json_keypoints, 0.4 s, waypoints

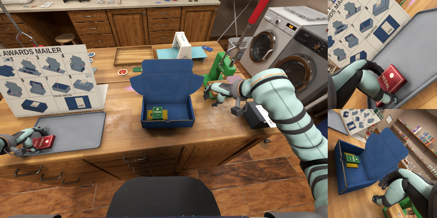R 426 -186 151, 12 7 -99, 83 54 14, 26, tips 13 20 104, 18 59 105, 4 59 105. L 316 519 16, 0 0 -100, -98 -19 0, 64, tips 13 -1 105, 18 -77 105, 4 -78 105. Base. Head -1 49. Camera 108 0 531, 59 -1 -81, -1 -100 0
{"right": {"points": [412.1, -194.1, 270.1, 406.9, -198.3, 148.1, 445.3, -173.1, 154.4], "thumb": [12.9, 19.8, 104.4], "index": [17.5, 58.7, 105.3], "middle": [3.5, 58.8, 105.0]}, "left": {"points": [316.1, 518.8, 136.2, 274.7, 511.0, 16.2, 357.3, 527.3, 16.2], "thumb": [12.9, -0.8, 104.7], "index": [17.9, -77.4, 105.1], "middle": [3.6, -77.8, 105.3]}, "base": [0.0, 0.0, 0.000], "head": [-0.009, 0.859]}

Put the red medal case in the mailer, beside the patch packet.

{"right": {"points": [411.6, -193.6, 270.2, 406.1, -198.6, 148.2, 445.2, -172.9, 154.5], "thumb": [12.7, 19.5, 104.4], "index": [17.5, 58.9, 105.3], "middle": [3.6, 58.1, 105.0]}, "left": {"points": [315.0, 519.2, 136.1, 277.2, 512.0, 16.2, 352.4, 526.9, 16.1], "thumb": [13.0, -4.8, 104.7], "index": [17.9, -71.4, 105.1], "middle": [3.5, -73.2, 105.3]}, "base": [0.5, -0.6, 0.000], "head": [-0.011, 0.858]}
